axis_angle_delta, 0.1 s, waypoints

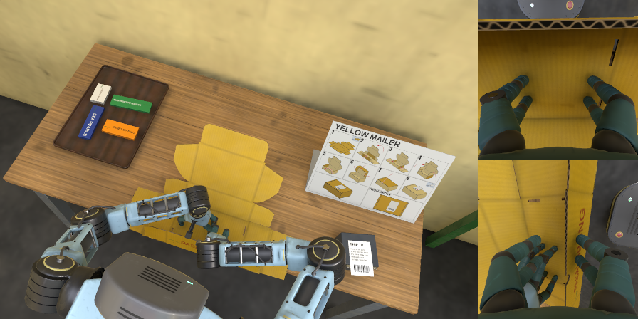R 363 -42 874, 42 -1 -91, -91 1 -42, 50, tips 18 -33 131, 19 34 131, -19 35 131, -19 -33 131. L 422 47 816, 0 0 -100, 1 100 0, 86, tips 18 51 131, 19 -51 131, -19 -51 131, -19 49 131. Base. Camera 20 -93 2085, 48 6 -88, 30 -95 10

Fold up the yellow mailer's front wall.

right position: 3.0 -0.2 -1.2; rotation: 0.18 0.98 0.04 2.5; gripper: 4.5; thumb: 0.0 0.0 0.0; index: 0.0 -0.5 0.0; middle: 0.0 -0.8 -0.1; ring: 0.0 0.0 0.0
left position: -0.2 0.1 -0.7; rotation: 0.50 0.72 -0.49 0.2; gripper: 8.3; thumb: 0.0 -0.2 0.1; index: 0.0 0.1 0.0; middle: 0.0 0.0 0.1; ring: 0.0 0.0 0.0
base: 0.0 0.0 0.0
